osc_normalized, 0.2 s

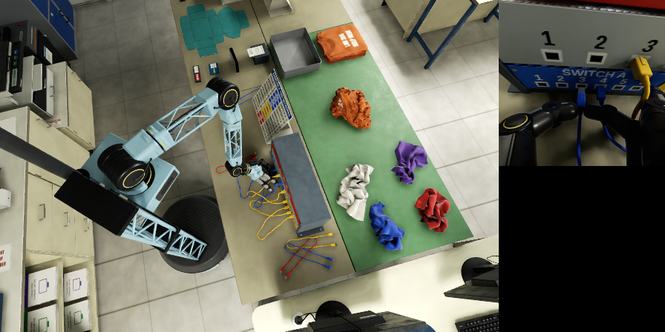R 521 -395 45, 48 -57 -67, -74 -67 4, 6, tips 0 -17 158, 30 104 173, 0 12 161, -30 114 166. Camera -26 -639 1659, 30 22 -93, 48 -88 -5

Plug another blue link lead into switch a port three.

[0.012, -0.007, -0.002, 0.000, 0.000, 0.000, 1.00, 0.000, 0.000, 0.000, 0.000, 0.000, 0.000, 0.000, 0.000, 0.000, 0.000, 0.000, 0.000]
